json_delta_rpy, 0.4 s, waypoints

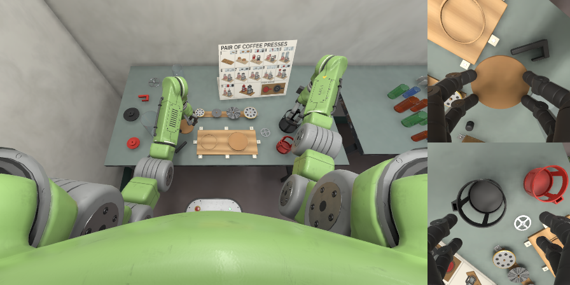R 557 -401 177, -1 1 -100, -84 54 2, 105, tips 18 -61 147, 18 60 146, -18 60 146, -18 -60 146. L 510 140 132, -1 1 -100, -51 86 1, 58, tips 19 38 146, 18 -36 147, -18 -36 146, -18 40 147. Base. Head 0 66. Camera 94 -2 850, 40 0 -91, 0 -100 0

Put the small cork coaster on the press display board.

{"right": {"position": {"x": 19.2, "y": -31.7, "z": -28.9}, "rotation": {"roll": -0.5, "pitch": -0.8, "yaw": -0.1}, "thumb": {"thumb_x": 0.0, "thumb_y": 0.1, "thumb_z": -0.3}, "index": {"index_x": 0.0, "index_y": 0.3, "index_z": 0.0}, "middle": {"middle_x": 0.0, "middle_y": 0.3, "middle_z": 0.0}, "ring": {"ring_x": 0.0, "ring_y": -0.3, "ring_z": 0.0}}, "left": {"position": {"x": -31.3, "y": -90.8, "z": -65.0}, "rotation": {"roll": -0.5, "pitch": -0.3, "yaw": -0.5}, "grip": 0.34, "thumb": {"thumb_x": -0.1, "thumb_y": -6.3, "thumb_z": -1.0}, "index": {"index_x": 0.0, "index_y": 16.5, "index_z": -3.1}, "middle": {"middle_x": 0.0, "middle_y": 16.5, "middle_z": -3.1}, "ring": {"ring_x": 0.0, "ring_y": -20.4, "ring_z": -3.9}}, "base": {"forward": -0.1, "left": 0.1, "turn_left": 0.0}, "head": {"pan": 0.0, "tilt": -0.1}}
